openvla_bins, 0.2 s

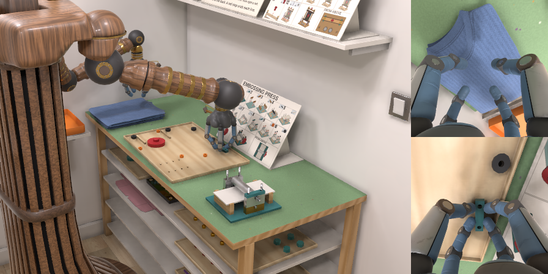R 70 41 2415, -1 92 40, 100 4 -7, 27, tips 0 -23 179, 24 1 179, 1 23 179, -23 -1 179. L -349 -237 2757, -1 92 40, 63 32 -71, 70, tips 0 45 179, 45 0 179, 0 -45 179, -45 0 179. Base. Camera 1030, 1 -92 -40

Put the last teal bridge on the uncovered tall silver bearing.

128 123 126 128 128 128 10 128 130 127 125 128 127 128 126 127 131 128 127 128 128 128 128 128 128 91 128 128 128 128 128 128 128 128 128 128 128 128 128 128 128
